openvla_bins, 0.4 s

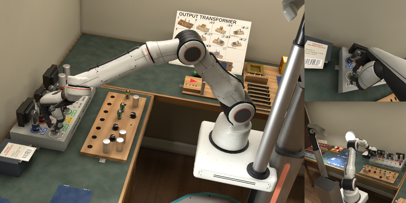R -403 99 1618, -11 80 59, -76 -45 47, 10, tips 20 43 176, 22 84 179, 10 64 89, -14 61 80, -31 59 72. Base. Camera 1152, 9 -81 -58

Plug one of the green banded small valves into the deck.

130 118 121 128 128 128 41 129 123 129 128 137 128 127 127 137 129 126 134 128 126 136 128 128 128
